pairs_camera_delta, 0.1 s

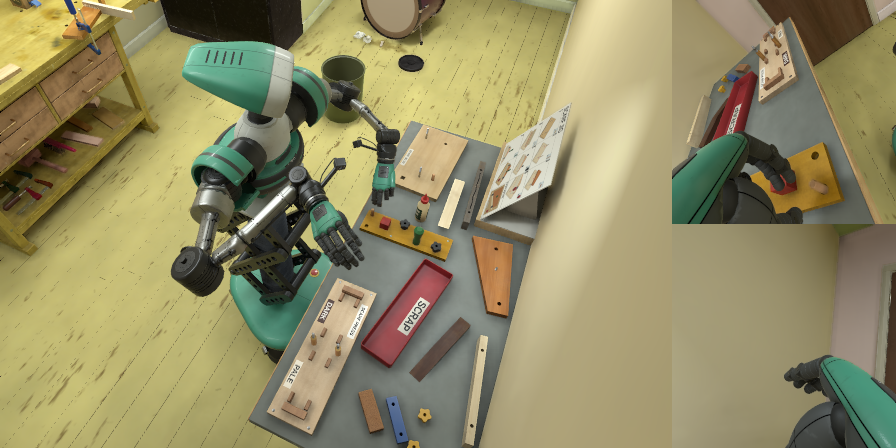R 49 58 1067, 65 75 16, -5 25 -97, 96, tips 15 -12 123, 21 106 124, 4 106 125, -13 107 122, -28 104 102. L 150 -92 1655, 6 61 79, 18 -78 59, 24, tips 15 -27 124, 24 -66 126, 6 -67 125, -10 -40 66, -22 -39 59. Base. Camera 1375, 0 -59 -81

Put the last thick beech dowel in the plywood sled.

R: position x=+0 y=+0 z=+0 | L: position x=-16 y=+18 z=+4 rotation rx=+1.2 ry=-0.5 rz=+4.6 grip=+1 index index_x=+0 index_y=-1 index_z=+0 middle middle_x=+0 middle_y=-1 middle_z=+0 ring ring_x=+0 ring_y=+0 ring_z=+0 little little_x=+0 little_y=+0 little_z=+0 | base forward=+0 left=+0 turn_left=+0.0
